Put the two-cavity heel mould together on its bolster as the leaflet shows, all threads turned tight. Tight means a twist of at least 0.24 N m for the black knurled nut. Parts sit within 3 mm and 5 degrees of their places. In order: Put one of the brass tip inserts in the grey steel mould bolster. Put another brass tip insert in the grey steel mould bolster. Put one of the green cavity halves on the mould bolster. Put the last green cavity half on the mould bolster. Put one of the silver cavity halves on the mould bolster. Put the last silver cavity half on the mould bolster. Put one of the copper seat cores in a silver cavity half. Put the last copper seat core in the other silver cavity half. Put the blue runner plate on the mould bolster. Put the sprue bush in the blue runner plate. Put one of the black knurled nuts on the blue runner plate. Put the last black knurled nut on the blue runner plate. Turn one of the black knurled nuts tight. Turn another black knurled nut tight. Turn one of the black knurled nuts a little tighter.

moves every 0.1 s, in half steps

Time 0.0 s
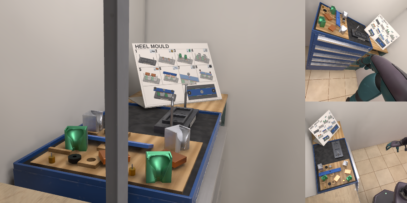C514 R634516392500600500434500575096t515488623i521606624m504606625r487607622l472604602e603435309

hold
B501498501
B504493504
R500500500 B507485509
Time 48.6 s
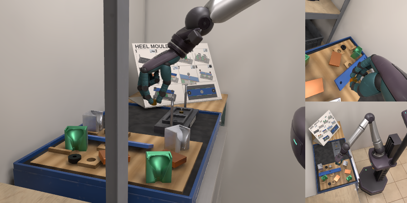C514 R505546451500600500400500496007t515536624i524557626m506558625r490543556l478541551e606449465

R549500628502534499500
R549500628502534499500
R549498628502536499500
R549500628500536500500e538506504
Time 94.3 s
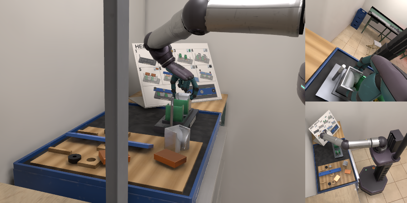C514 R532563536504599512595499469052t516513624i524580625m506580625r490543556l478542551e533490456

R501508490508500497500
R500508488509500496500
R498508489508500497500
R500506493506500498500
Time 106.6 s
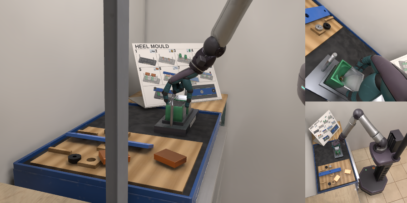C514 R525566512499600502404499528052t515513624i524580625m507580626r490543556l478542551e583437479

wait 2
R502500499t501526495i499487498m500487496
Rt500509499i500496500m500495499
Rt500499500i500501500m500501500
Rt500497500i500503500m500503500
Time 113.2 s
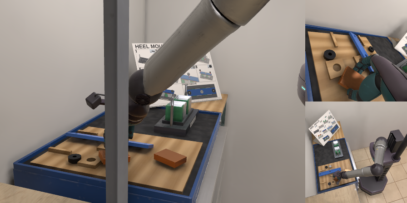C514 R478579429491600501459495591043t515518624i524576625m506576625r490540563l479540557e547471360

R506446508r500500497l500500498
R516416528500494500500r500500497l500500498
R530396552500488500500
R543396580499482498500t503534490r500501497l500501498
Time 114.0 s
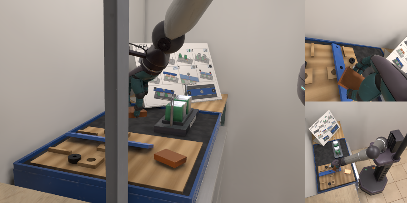C514 R489552450493600500444496583043t515517624i523575625m506575626r490541557l478541552e550436385

R563442617499472498500
R565460620501472497500r500501499e550426685
R566476622501472497500e552450677
R566486622501472497500e555470667
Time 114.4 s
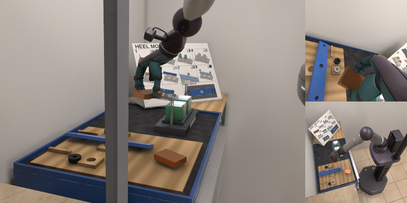C514 R500545471495600499431497572043t515517624i523575625m506575626r490542556l478542551e557422417

R567492623499470498500e562484663
R568496625501470497500e568494654
R570498624501470497500e571504640
R570506624501472497500
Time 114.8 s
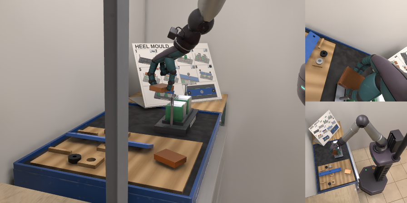C514 R510545493497600499419498558043t515517624i523575625m506575626r490542556l478542551e568420443

R570514624501472497500
R570522624501470497500e534540599
R570528621502470499500
R570532617502470496500
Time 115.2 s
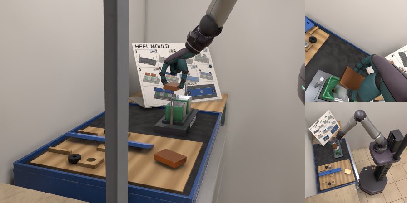C514 R520548512498600499411499545043t515517624i523575625m506575626r490542556l478542551e575426462

R567536612502472496500
R552542586502478496500
R532548553502488499500
R514538522
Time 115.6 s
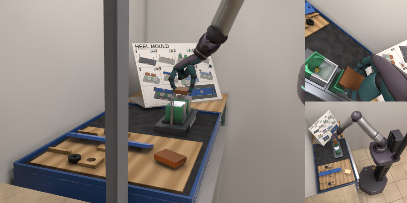C514 R530555530500600499405500531043t515517624i523575625m506575626r490542556l478542551e574436474

hold
hold
hold
Rt502534490r500501500
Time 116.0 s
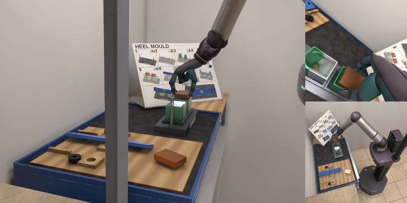C514 R531559532500600500405500530043t515517624i523575625m506575626r490543556l478542551e575438476

hold
R501496494
R500496493
hold
hold
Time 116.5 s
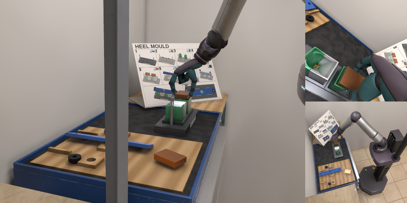C514 R531560532500600500405500530043t515517624i523575625m506575626r490543556l478542551e575438476

hold
R501496497503500491500
R499496498505500482500
R497498499505500482500
R498500497
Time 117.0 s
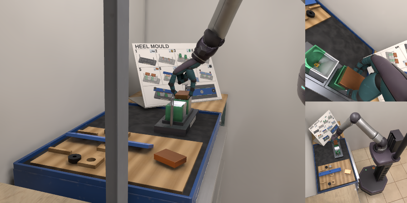C514 R531560532507600502405506530043t515517624i523575625m506575626r490543556l478542551e571438473

R499502496502500496500
R499500496
R496498493
R493498493
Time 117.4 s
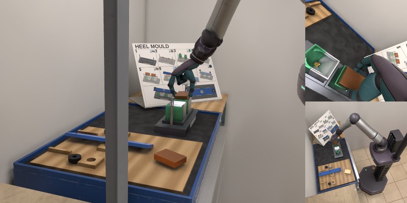C514 R530561532509600503405508530043t515517624i523575625m506575626r490543556l478542551e569438472

hold
R501498497498500504500
R503500498497500509500
R504500499496500512500
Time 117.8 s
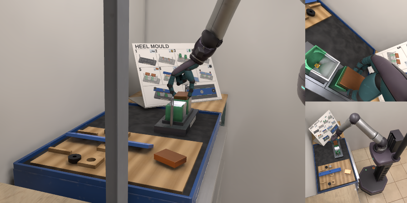C514 R530561531508600502405507530043t515517624i523575625m506575626r490543556l478542551e570439473

R507500500497500509500
R506500501497500507500
R504500499
hold
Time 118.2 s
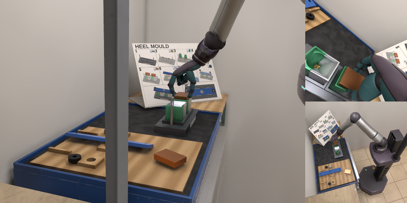C514 R530561531502600500405502530043t515517624i523575625m506575625r490543556l478542551e573439476

R503500498
R503500498500500500500
hold
hold
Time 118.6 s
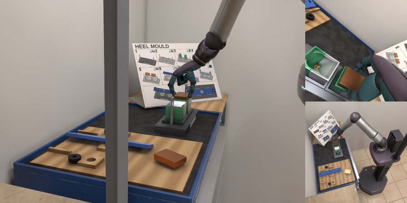C514 R530561531501600500405501530043t515517624i523575625m506575625r490543556l478542551e573439476

R503502498t502526494i499488498m500488496
Rt500509499i500496500m500496499
Rt500499500i500501500m500501500
Rt500497500i500503500m500503501
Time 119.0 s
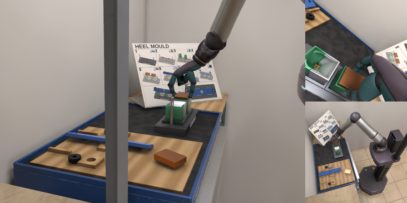C514 R530561531501600500405501530045t515515625i523576626m506576625r490543556l478542551e573439476

Rt500496500i500505500m500505501
Rt500491500i500510500m500511501r500498503l500498504
Rt500494500i500506500m500512501r500499503l500499503
Rt500498500m500507500r500498507l501498506
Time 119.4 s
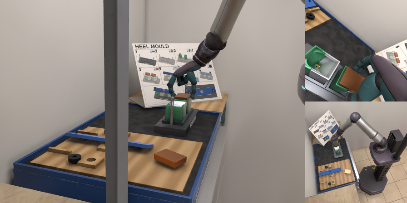C514 R530562531502600500405502530062t515508625i523585626m506585626r490542558l478540554e573439476

R502496499m500500499r500500504
R501486497m500497500r500500504l500500503e508492497
R501476497m500498500r500500502l500500502e506486491
R502470499r500500502l500500502
